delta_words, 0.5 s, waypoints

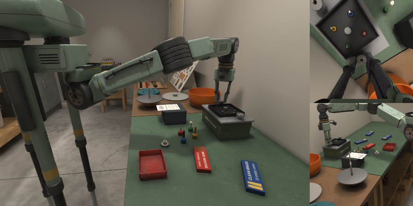R 325 253 740, 0 100 0, -86 0 51, 25. Base. Camera 382, -1 35 94, 100 2 0

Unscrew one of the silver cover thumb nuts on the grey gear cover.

R right 0 ccw 49 close 25
